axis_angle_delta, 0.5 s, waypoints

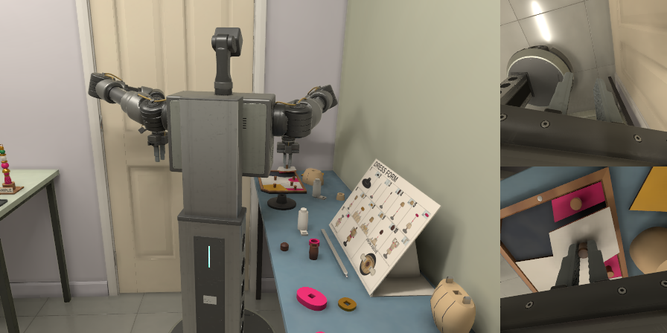R 595 -213 63, -1 0 -100, 11 -99 0, 13. L 385 385 126, 0 0 -100, 97 -25 0, 30. Base. Camera -1232 -284 627, 94 14 -30, 15 -99 2

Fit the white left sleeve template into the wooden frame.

right position: 0.2 0.0 -2.2; rotation: 0.45 -0.59 -0.67 0.7; gripper: 0.0
left position: 0.0 0.0 0.0
base: 0.0 0.0 0.0
